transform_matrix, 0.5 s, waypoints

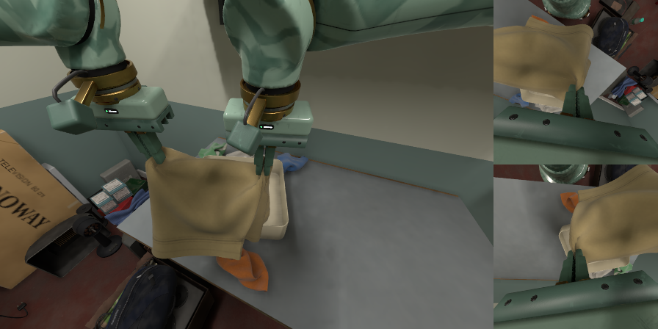R 383 -30 357, 14 -2 -99, 12 99 0, 3. L 403 173 368, 13 -3 -99, 11 99 -1, 4. Base. Head 0 40. Camera 155 0 556, 77 0 -64, 0 -100 0
right matrix: -0.982 0.120 0.142 0.383 0.118 0.993 -0.021 -0.030 -0.144 -0.004 -0.990 0.357; gripper: 0.003
left matrix: -0.985 0.113 0.128 0.403 0.111 0.993 -0.029 0.173 -0.130 -0.014 -0.991 0.368; gripper: 0.004
base: 0.000 0.000 0.000
head: 0.001 0.698

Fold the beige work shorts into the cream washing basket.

right matrix: -0.986 0.120 0.117 0.376 0.118 0.993 -0.021 -0.029 -0.118 -0.007 -0.993 0.357; gripper: 0.001
left matrix: -0.988 0.113 0.107 0.396 0.111 0.994 -0.024 0.173 -0.109 -0.012 -0.994 0.368; gripper: 0.000
